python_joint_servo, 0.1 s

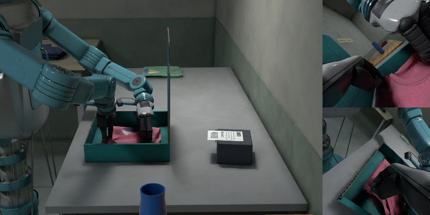R joints 77 41 -101 114 70 -50 -8, 363 -94 53, -2 -19 -98, 10 98 -19, 0, tips 15 45 122, 22 54 124, 5 56 125. L joints 53 11 -67 67 99 -35 -61, 499 -100 54, 8 -44 -89, -16 88 -45, 0, tips 19 -44 122, 23 -57 125, 5 -53 124. Torso joints 331. Base. Camera 533 -1470 681, 1 94 -35, 100 -2 -1
right.servo_j([1.348, 0.712, -1.758, 1.995, 1.230, -0.869, -0.142])
right.gripper.move(0.000)
right.move_thumb(0.015, 0.045, 0.122)
right.move_index(0.022, 0.054, 0.124)
right.move_middle(0.005, 0.056, 0.125)
left.servo_j([0.925, 0.200, -1.169, 1.169, 1.732, -0.609, -1.070])
left.gripper.move(0.000)
left.move_thumb(0.019, -0.044, 0.122)
left.move_index(0.023, -0.057, 0.125)
left.move_middle(0.005, -0.053, 0.124)
torso.move(0.331)
base.move(0.000, 0.000, 0.000)

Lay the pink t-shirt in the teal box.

right.servo_j([1.331, 0.712, -1.765, 1.983, 1.216, -0.856, -0.150])
right.move_thumb(0.020, 0.073, 0.106)
right.move_index(0.019, 0.033, 0.113)
right.move_middle(0.005, 0.044, 0.119)
left.servo_j([0.923, 0.189, -1.180, 1.140, 1.765, -0.599, -1.110])
left.move_thumb(0.020, -0.073, 0.105)
left.move_index(0.019, -0.033, 0.113)
left.move_middle(0.005, -0.044, 0.119)
